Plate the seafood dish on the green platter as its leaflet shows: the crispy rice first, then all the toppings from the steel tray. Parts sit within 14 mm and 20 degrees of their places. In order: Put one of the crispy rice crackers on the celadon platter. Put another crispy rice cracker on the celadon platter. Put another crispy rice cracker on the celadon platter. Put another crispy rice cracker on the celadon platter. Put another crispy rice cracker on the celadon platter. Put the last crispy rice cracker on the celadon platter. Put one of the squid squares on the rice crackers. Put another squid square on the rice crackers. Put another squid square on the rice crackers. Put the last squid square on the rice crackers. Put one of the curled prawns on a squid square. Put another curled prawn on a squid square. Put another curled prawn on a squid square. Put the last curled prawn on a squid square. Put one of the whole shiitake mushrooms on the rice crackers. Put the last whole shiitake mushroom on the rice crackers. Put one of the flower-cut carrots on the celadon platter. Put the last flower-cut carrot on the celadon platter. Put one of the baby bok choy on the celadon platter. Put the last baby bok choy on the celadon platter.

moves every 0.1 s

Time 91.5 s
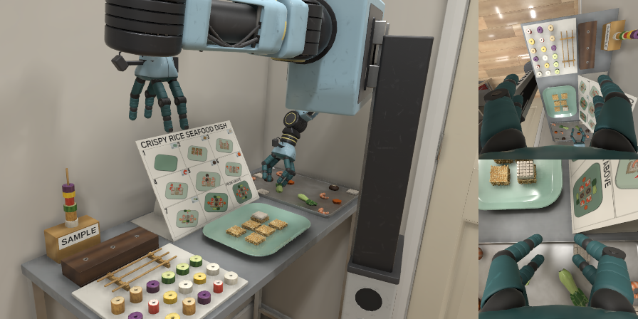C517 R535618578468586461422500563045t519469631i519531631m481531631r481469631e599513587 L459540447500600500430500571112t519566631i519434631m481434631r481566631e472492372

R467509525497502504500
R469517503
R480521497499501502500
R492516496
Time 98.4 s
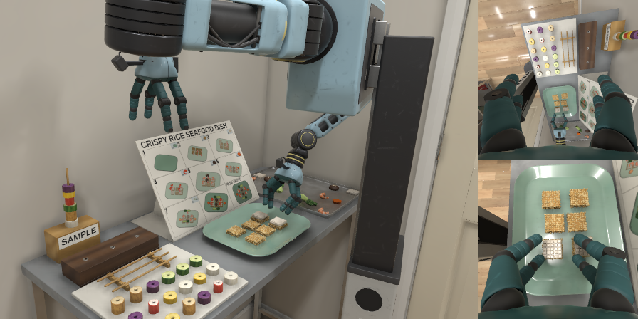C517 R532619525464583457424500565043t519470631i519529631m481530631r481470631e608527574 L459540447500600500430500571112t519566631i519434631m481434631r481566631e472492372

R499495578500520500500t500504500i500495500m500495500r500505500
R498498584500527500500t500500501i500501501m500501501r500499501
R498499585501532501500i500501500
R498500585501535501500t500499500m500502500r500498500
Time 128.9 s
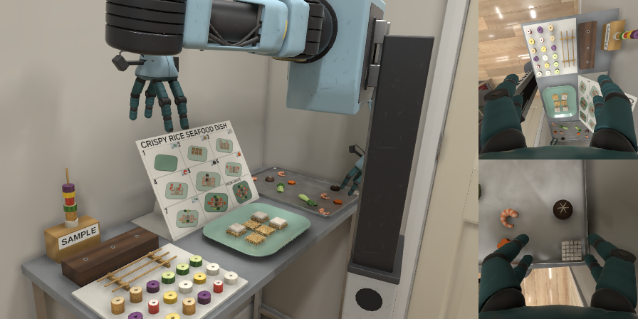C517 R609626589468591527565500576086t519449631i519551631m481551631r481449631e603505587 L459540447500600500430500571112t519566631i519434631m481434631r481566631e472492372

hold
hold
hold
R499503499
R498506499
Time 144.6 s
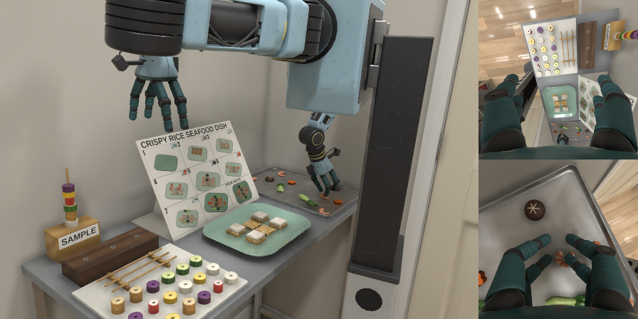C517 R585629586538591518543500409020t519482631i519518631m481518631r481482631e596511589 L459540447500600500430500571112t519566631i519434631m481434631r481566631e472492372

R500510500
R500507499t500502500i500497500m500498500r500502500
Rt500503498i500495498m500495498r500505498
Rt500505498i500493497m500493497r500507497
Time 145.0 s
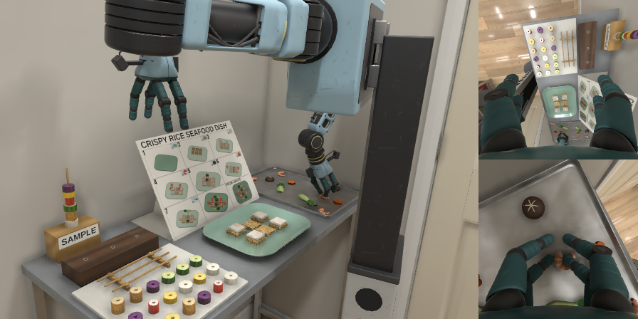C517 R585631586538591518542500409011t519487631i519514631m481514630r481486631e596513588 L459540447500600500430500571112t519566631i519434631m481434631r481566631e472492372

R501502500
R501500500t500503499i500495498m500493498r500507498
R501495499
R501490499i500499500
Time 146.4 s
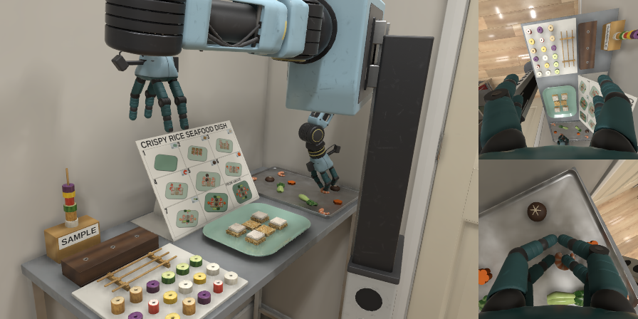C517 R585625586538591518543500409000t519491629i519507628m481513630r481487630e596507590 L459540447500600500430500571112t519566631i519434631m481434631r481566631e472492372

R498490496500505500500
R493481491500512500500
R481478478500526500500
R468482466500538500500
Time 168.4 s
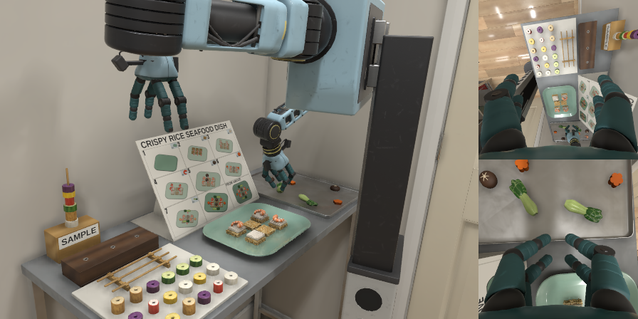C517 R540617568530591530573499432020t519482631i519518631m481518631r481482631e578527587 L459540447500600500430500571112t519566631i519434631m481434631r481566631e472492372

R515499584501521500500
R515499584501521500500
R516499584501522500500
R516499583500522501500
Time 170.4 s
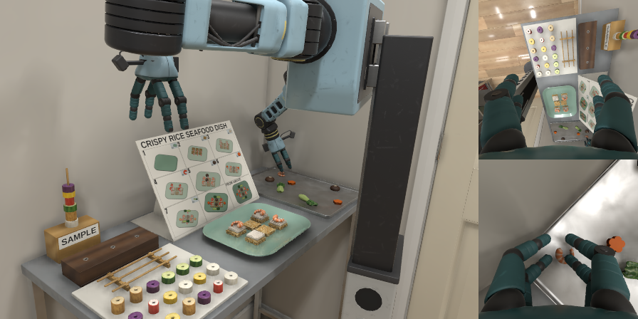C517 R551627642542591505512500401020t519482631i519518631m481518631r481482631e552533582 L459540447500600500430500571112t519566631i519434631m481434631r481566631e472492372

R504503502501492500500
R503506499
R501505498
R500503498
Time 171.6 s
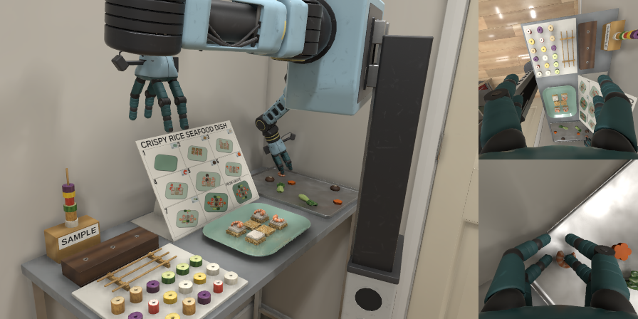C517 R552629643542591508519500402020t519482631i519518631m481518631r481482631e552534581 L459540447500600500430500571112t519566631i519434631m481434631r481566631e472492372

R501499498
R501496500e510497504
R500492500e520494510
R501490500
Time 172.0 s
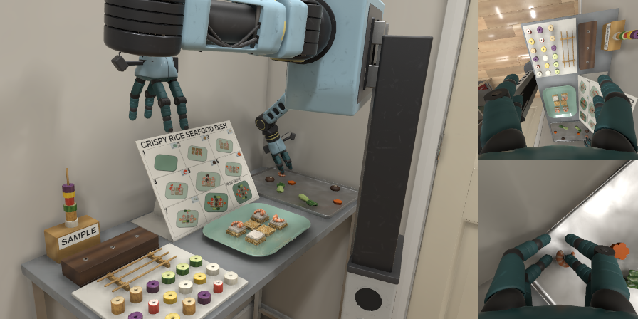C517 R552628643542590508519500402020t519482631i519518631m481518631r481482631e554533582 L459540447500600500430500571112t519566631i519434631m481434631r481566631e472492372

R502490499
R502493499
hold
hold
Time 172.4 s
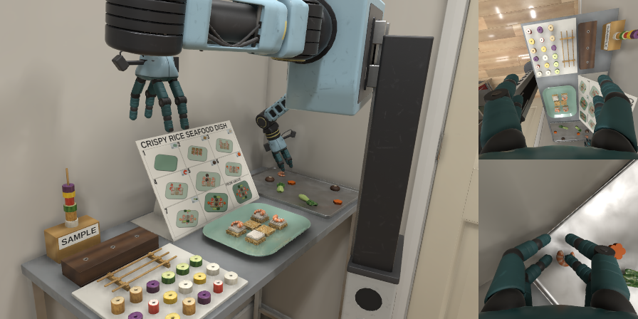C517 R552626643542591508519499402020t519482631i519518631m481518631r481482631e560531585 L459540447500600500430500571112t519566631i519434631m481434631r481566631e472492372

hold
hold
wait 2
R501498498
hold
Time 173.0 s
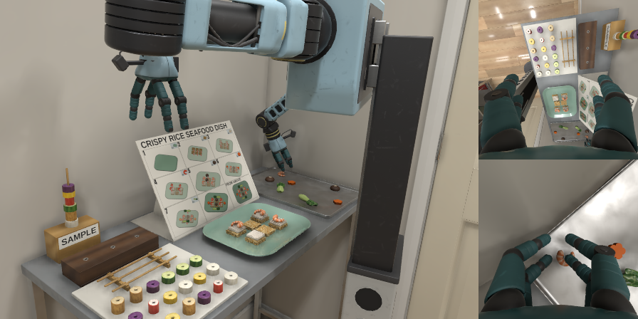C517 R552626643542591507519499402020t519482631i519518631m481518631r481482631e560531585 L459540447500600500430500571112t519566631i519434631m481434631r481566631e472492372

R501498498
R501499498
hold
hold
R501499498
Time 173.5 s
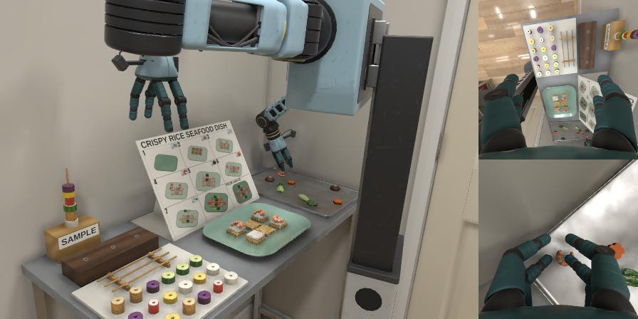C517 R552626643542591507519499402020t519482631i519518631m481518631r481482631e561531585 L459540447500600500430500571112t519566631i519434631m481434631r481566631e472492372

R500500497501500501500
hold
hold
R501499499
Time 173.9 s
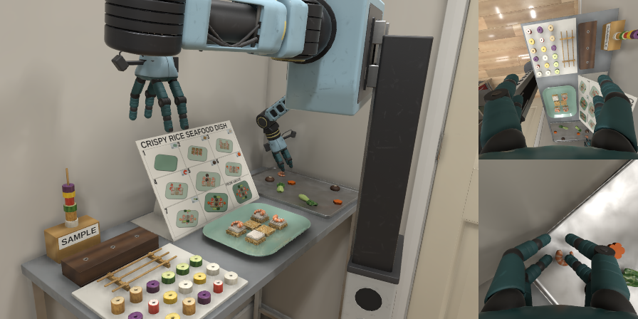C517 R552626642541591508519500402020t519482631i519518631m481518631r481482631e562531586 L459540447500600500430500571112t519566631i519434631m481434631r481566631e472492372

hold
hold
R499505502500501500500
R500508501500502499500e457512483
Re459511483
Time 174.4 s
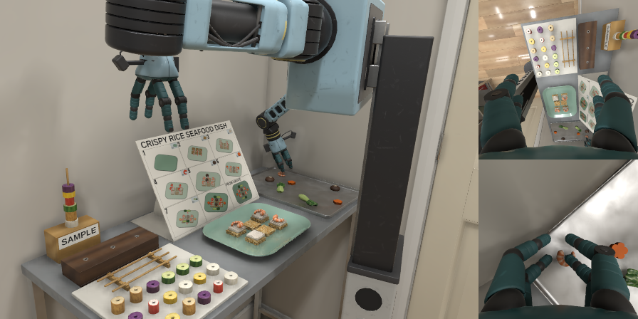C517 R552628643541591507518500402020t519482631i519518631m481518631r481482631e556533583 L459540447500600500430500571112t519566631i519434631m481434631r481566631e472492372

hold
R501499498
hold
hold
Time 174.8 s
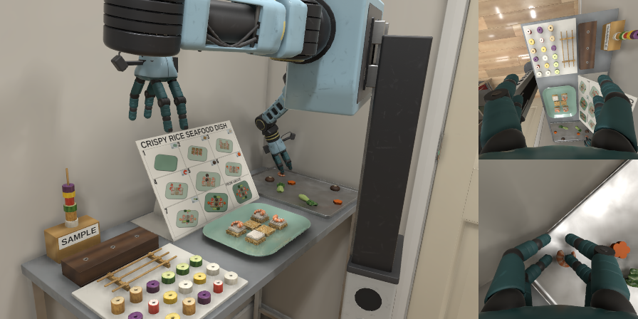C517 R552628643542590507517500401020t519482631i519518631m481518631r481482631e551534581 L459540447500600500430500571112t519566631i519434631m481434631r481566631e472492372

hold
hold
hold
hold
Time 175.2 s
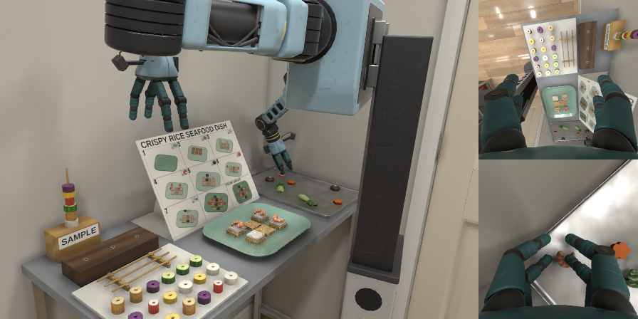C517 R552629643542590507517500401020t519482631i519518631m481518631r481482631e551534581 L459540447500600500430500571112t519566631i519434631m481434631r481566631e472492372

hold
hold
hold
R500494500t500506500i500495500m500495500r500505500e518495508
R500487498e537487517
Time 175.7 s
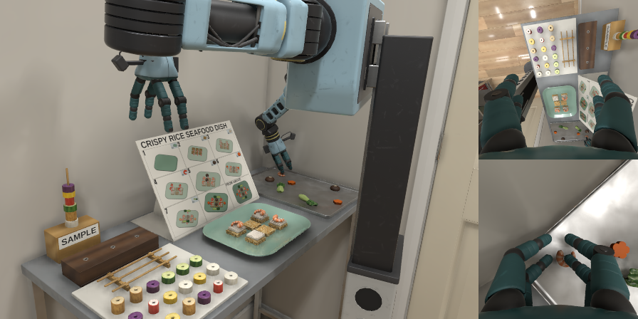C517 R551628643542590507517500401015t519485631i519516631m481516631r481484631e552534581 L459540447500600500430500571112t519566631i519434631m481434631r481566631e472492372

R498475491m500495500
R497468478t500504499i500494498m500495499r500505499
R491472456499498500500t500500499i500499500m500499500r500501500
R485481436499496500500t500499500
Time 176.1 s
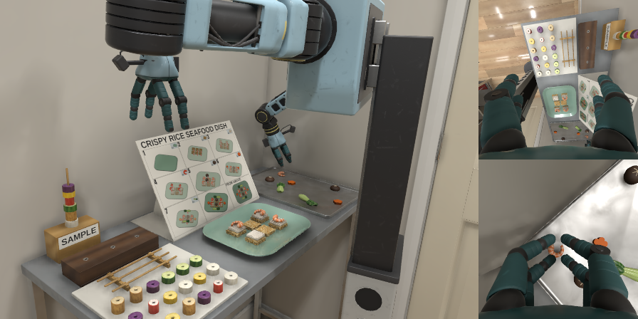C517 R549619635542590509518501402007t519488631i519512631m481512631r481488631e571524590 L459540447500600500430500571112t519566631i519434631m481434631r481566631e472492372

R480491422499492500500
R479496418499489500500
R478499417498487500500
R479500417498485500500
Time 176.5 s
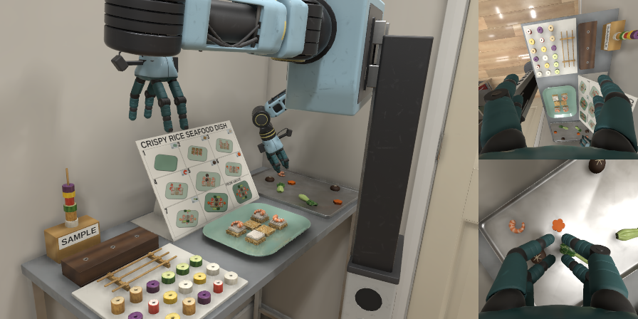C517 R543617608540590515531501405009t519487631i519512631m481512631r481488631e579519591 L459540447500600500430500571112t519566631i519434631m481434631r481566631e472492372

R478500418498484500500
R478500418499484500500
R478500418499484500500
R477500419499484500500
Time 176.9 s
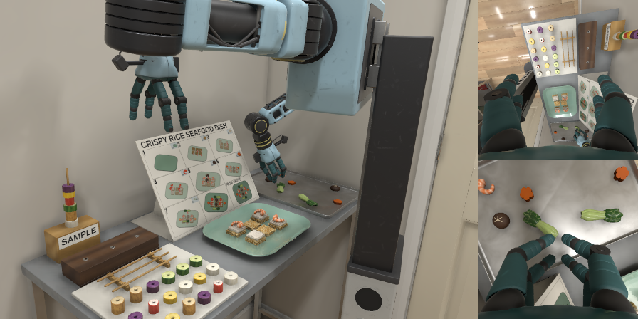C517 R536617580537590522549501413009t519487631i519512631m481513631r481488631e577525589 L459540447500600500430500571112t519566631i519434631m481434631r481566631e472492372

R477500419499483500500
R477500419499483500500
R477500420500484500500
R477500420500484500500
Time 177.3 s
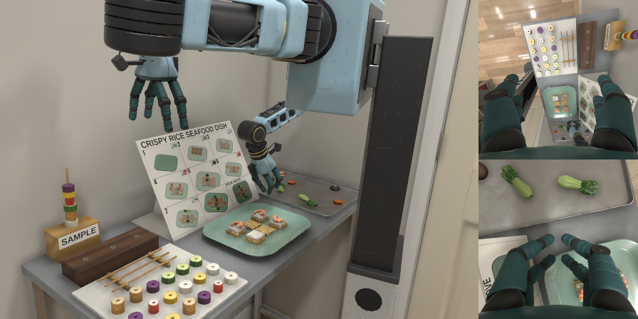C517 R529618556533590527563500423009t519487631i519512631m481513631r481488631e568537582 L459540447500600500430500571112t519566631i519434631m481434631r481566631e472492372

R478500420500484500500
R478499419499483500500
R478500420499483500500
R478500421499484500500
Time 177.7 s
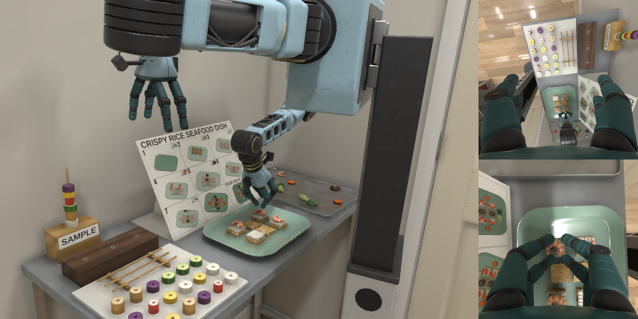C517 R521618525526590534579500439009t519487631i519512631m481513631r481488631e554548567 L459540447500600500430500571112t519566631i519434631m481434631r481566631e472492372

R479502428500485500500
R482503437500488501500
R487506453499491501500
R492508468499494501500
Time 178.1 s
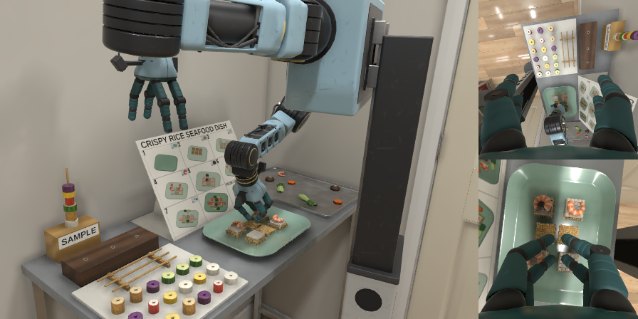C517 R515619505522590538587500450009t519487631i519512631m481513631r481488631e543554549 L459540446500600500430500571112t519566631i519434631m481434631r481566631e472492372

R497506483
hold
hold
hold
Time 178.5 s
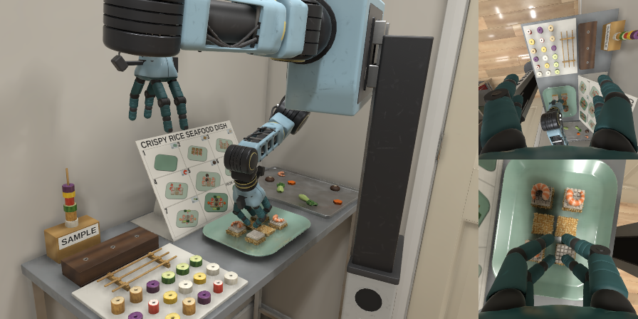C517 R514620502520590538588500452009t519487631i519512631m481513631r481488631e541554545 L459540447500600500430500571112t519566631i519434631m481434631r481566631e472492372

hold
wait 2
R501501502
R502501503
hold
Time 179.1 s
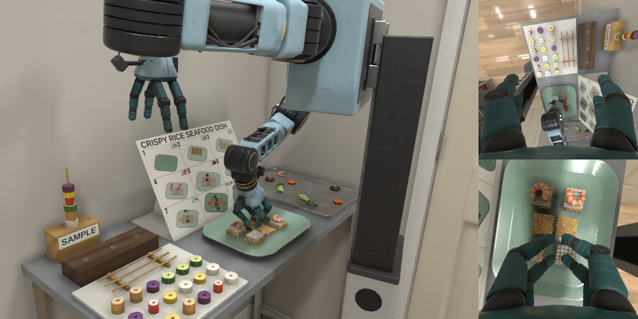C517 R514621502520590537588500452009t519487631i519512631m481513631r481488631e541554546 L459540447500600500430500571112t519566631i519434631m481434631r481566631e472492372

hold
hold
R500490501500498500500t500498500i500503500m500503500r500497500
R496481502500497500500t500495500i500506500m500505500r500494500
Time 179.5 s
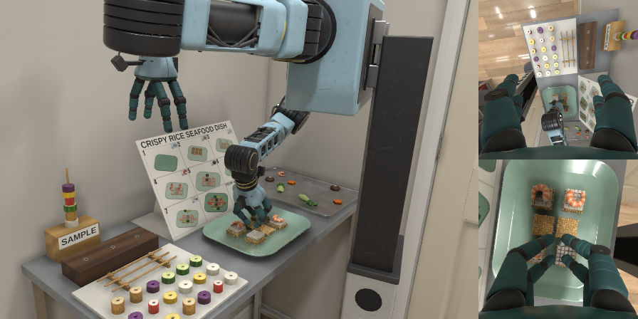C517 R515620502520590538588500452010t519487631i519513631m481513631r481487631e542554546 L459540447500600500430500571112t519566631i519434631m481434631r481566631e472492372

R484478507499496500500i500505500m500505500
R474484510499496500500
R474496511500496500500
R481506508500496500500
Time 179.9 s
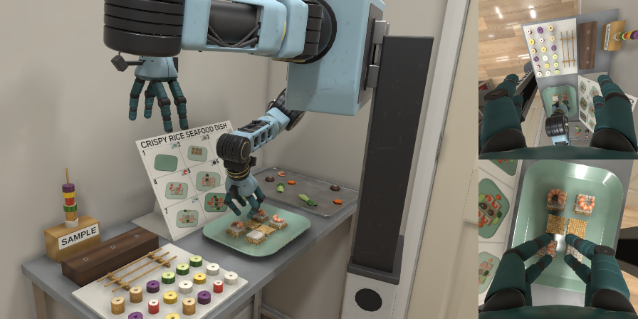C517 R507614505519591538590500456019t519482631i519518631m481518631r481482631e538552548 L459540447500600500430500571112t519566631i519434631m481434631r481566631e472492372

R491508504
hold
hold
hold
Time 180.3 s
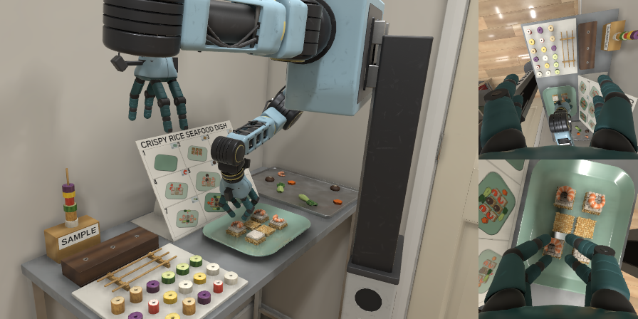C517 R505617506518591538591500458020t519482631i519518631m481518631r481482631e536551547 L459540447500600500430500571112t519566631i519434631m481434631r481566631e472492372

hold
R501498501500505500500
R502496501500512500500
R503495500500524500500
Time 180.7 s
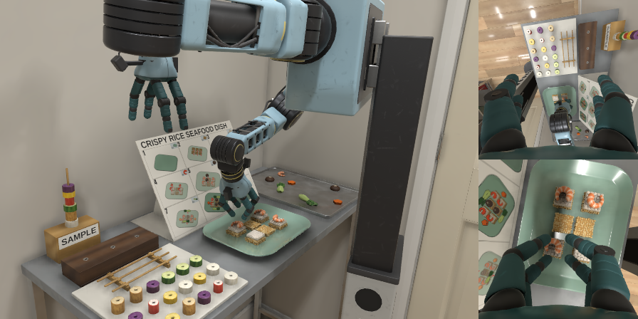C517 R505616506520591537589500454020t519482631i519518631m481518631r481482631e537551547 L459540447500600500430500571112t519566631i519434631m481434631r481566631e472492372

R505495499500535500500
R506495499500547500500
R506495499500554500500e509503505
R506496499500559500500e507499513
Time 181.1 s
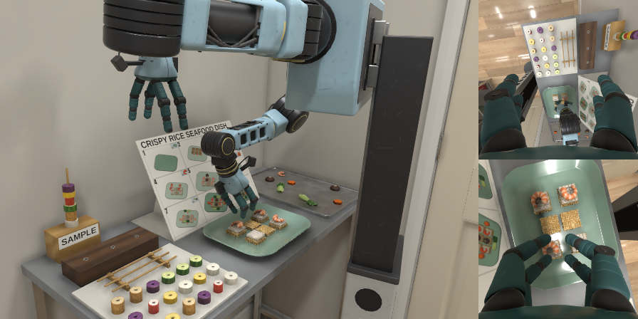C517 R506615505533591526563500423020t519482631i519518631m481518631r481482631e540554546 L459540447500600500430500571112t519566631i519434631m481434631r481566631e472492372

R505497499500560500500e512500516
R504498499500561500500
R503498499500561500500
R503499500500561500500
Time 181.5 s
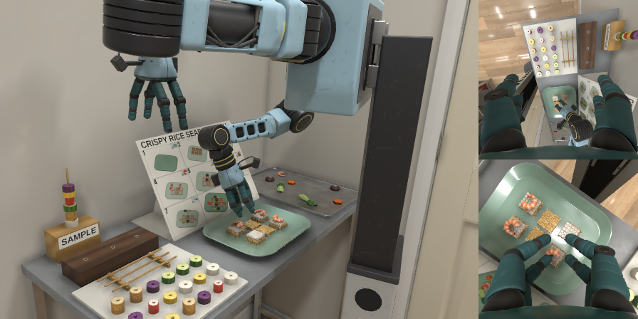C517 R508614504542591499497500400020t519482631i519518631m481518631r481482631e547555551 L459540447500600500430500571112t519566631i519434631m481434631r481566631e472492372

R502500500500561500500
R501501501499561500500
R500502501499560500500
R499503501500560500500
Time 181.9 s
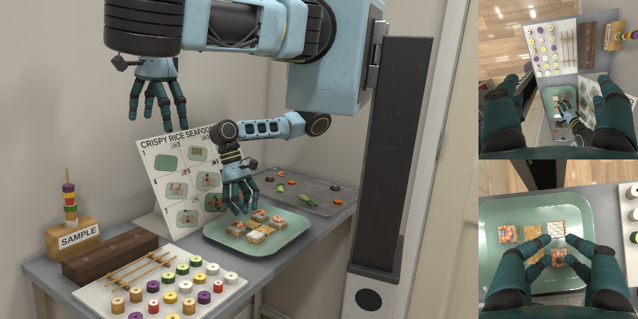C517 R507614503531591471432500427020t519482631i519518631m481518631r481482631e561558553 L459540447500600500430500571112t519566631i519434631m481434631r481566631e472492372

R499504501500560500500
R498504502500556500500
R499505502500549501500
R499505501500537501500
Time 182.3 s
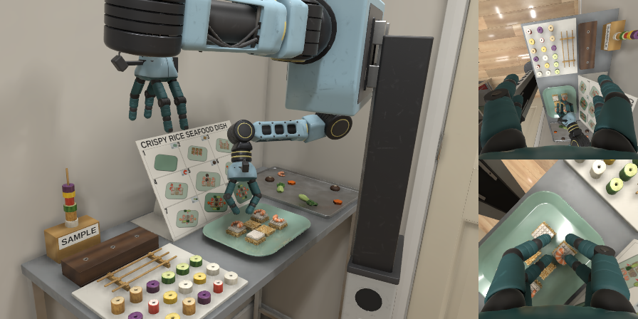C517 R506615503503591458400500494020t519482631i519518631m481518631r481482631e577559551 L459540447500600500430500571112t519566631i519434631m481434631r481566631e472492372

R500505500500525501500
R500503500500514501500
R500502500
hold
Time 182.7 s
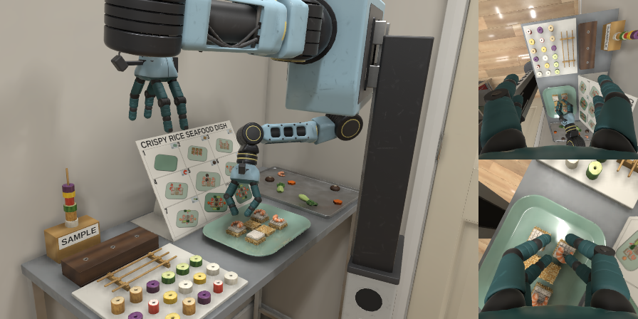C517 R505616503493591458401500517020t519482631i519518631m481518631r481482631e582559548 L459540447500600500430500571112t519566631i519434631m481434631r481566631e472492372

R501500500500500500500
hold
R501499499500502500500
R499500496500514500500
R497501494500525500500e515502477
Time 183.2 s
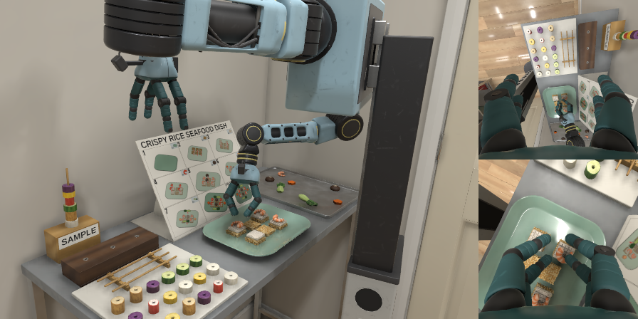C517 R505616503491591459402500521020t519482631i519518631m481518631r481482631e583559547 L459540447500600500430500571112t519566631i519434631m481434631r481566631e472492372

R497504494500523500500
R499508496500514500500
R500512499
R501513500t500505500i500495500m500495500r500504500
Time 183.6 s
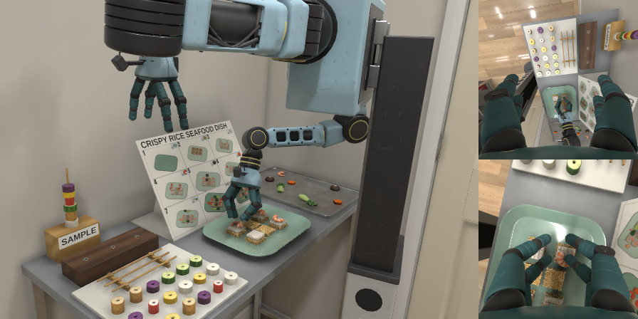C517 R504619501483591461409500541020t519482631i519518631m481518631r481482631e587559541 L459540446500600500430500571112t519566631i519434631m481434631r481566631e472492372

R501510501
R501506500r500504500
Rt500502499i500496499m500497499r500503499
Rt500505498i500491497m500492497r500508497
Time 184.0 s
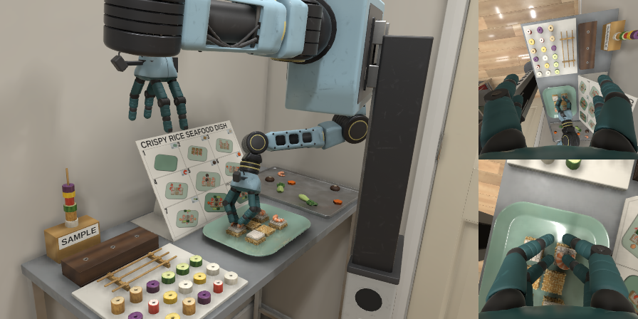C517 R504622502483591461409500541010t519487631i519513631m481513631r481486631e586559541 L459540447500600500430500571112t519566631i519434631m481434631r481566631e472492372

Rt500501500i500497499m500498500r500501500
R501498501t500503499i500495498m500495498r500505499
R501494501t500498501i500504501m500503501r500498501
R501489501m500503501r500498501
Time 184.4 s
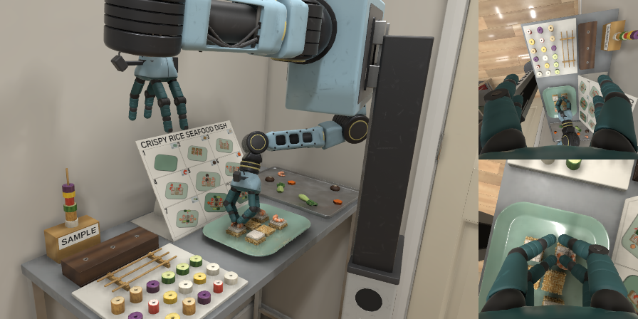C517 R504621502483591461409500541003t519490630i519508629m481509629r481490630e587559541 L459540447500600500430500571112t519566631i519434631m481434631r481566631e472492372

R501484500
R501482500i500502501m500502501
R501487500
hold
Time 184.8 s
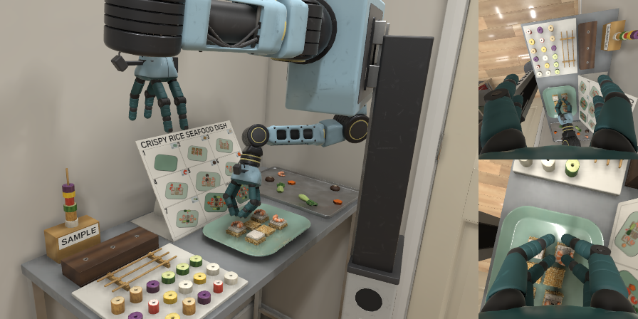C517 R504616502483591461409500541009t519488631i519512631m481512631r481488631e587559542 L459540447500600500430500571112t519566631i519434631m481434631r481566631e472492372

R501498500
hold
hold
R502497502t500487500i500512500m500512500r500487500
R502495504500501500500t500476500i500524500m500524500r500476500
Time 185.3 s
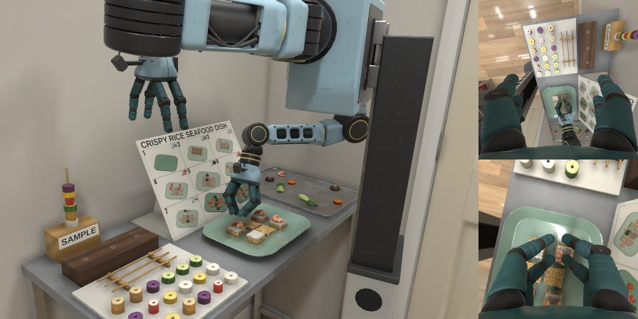C517 R504615502483591461409500541014t519485631i519515631m481515631r481485631e587559542 L459540447500600500430500571112t519566631i519434631m481434631r481566631e472492372

R502494505500503500500t500475500i500525500m500525500r500475500
R502494505500504500500
R502494505500505501500r500491500
R502493506501506501500m500504500
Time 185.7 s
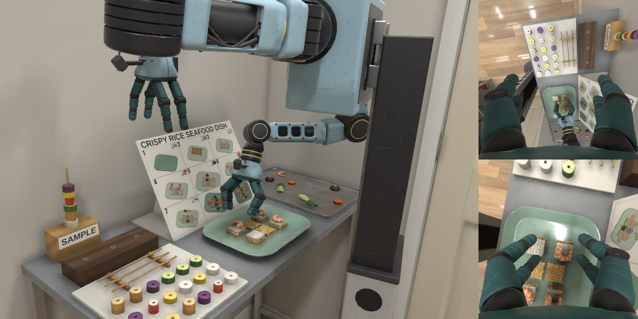C517 R504613503482591462410500544060t519461631i519537631m481537631r481463631e589558542 L459540447500600500430500571112t519566631i519434631m481434631r481566631e472492372

R502494506501506500500i500502500
R502493505500506500500
R502494505500506500500
R502493506500507500500
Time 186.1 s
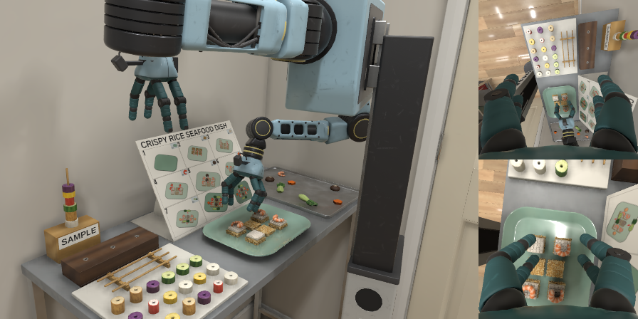C517 R504611505479591464414500551064t519460631i519540631m481540631r481460631e591558542 L459540447500600500430500571112t519566631i519434631m481434631r481566631e472492372

R502494506500507500500
R502494506500506500500
R502494505500506500500
R502493505500506500500
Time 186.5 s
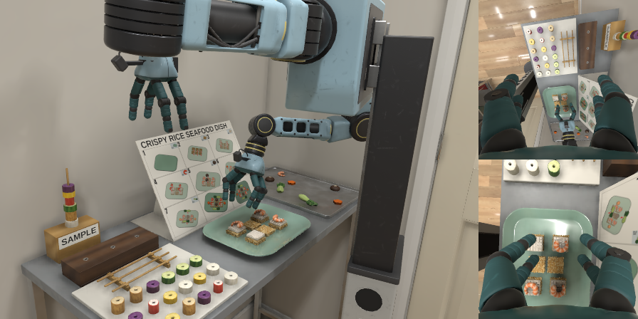C517 R504609507476591466418500557064t519460631i519540631m481540631r481460631e593557541 L459540447500600500430500571112t519566631i519434631m481434631r481566631e472492372

R502493505500506500500
R501493506500505500500
R502494506500504500500
R502494505
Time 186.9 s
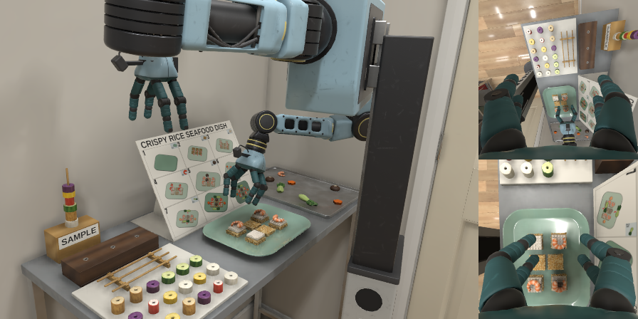C517 R504607509474591467422500562064t519460631i519540631m481540631r481460631e594557541 L459540447500600500430500571112t519566631i519434631m481434631r481566631e472492372

hold
hold
R501500501
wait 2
R508497509500497501500t500488500i500512500m500512500r500488500
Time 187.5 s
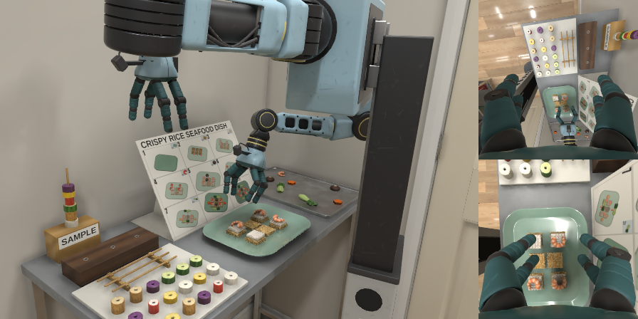C517 R505606510474591467422500563064t519460631i519540631m481540631r481460631e595557541 L459540447500600500430500571112t519566631i519434631m481434631r481566631e472492372

R517494519500493501500t500476500i500524500m500524500r500476500
R530490536500485500500t500477500i500524500m500524500r500476500
R540488549500477500500i500516499m500516499
R548486559500470500500
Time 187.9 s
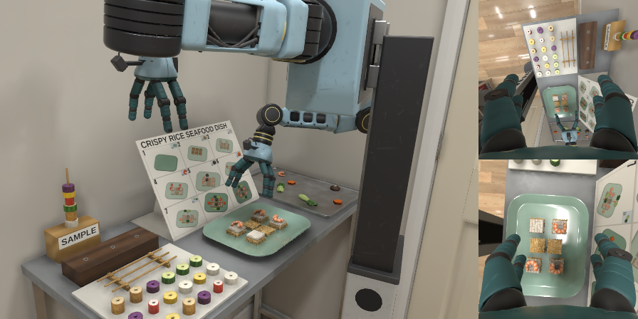C517 R512603520478591464414500551112t519435631i519564632m481564632r481436632e600551551 L459540446500600500430500571112t519566631i519434631m481434631r481566631e472492372

R552484563500465500500
R553483565500463500500e521446551
R553483565500463499500e518446541
R553483565500463499500e515450531
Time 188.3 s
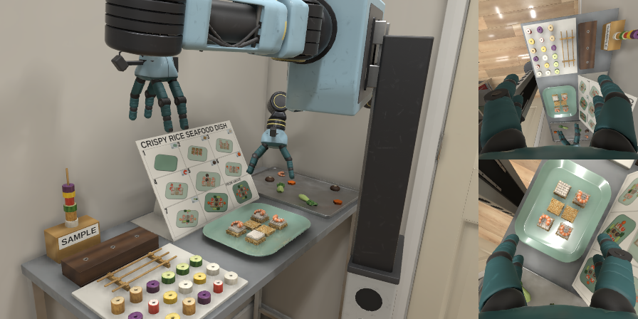C517 R530598542494591458401499513112t519434631i519566631m481566631r481434631e608533569 L459540447500600500430500571112t519566631i519434631m481434631r481566631e472492372

R553482565500463499500e513456522
R553483565500462499500
R552483566500462499500e510478504
R553483566501462499500e508487499
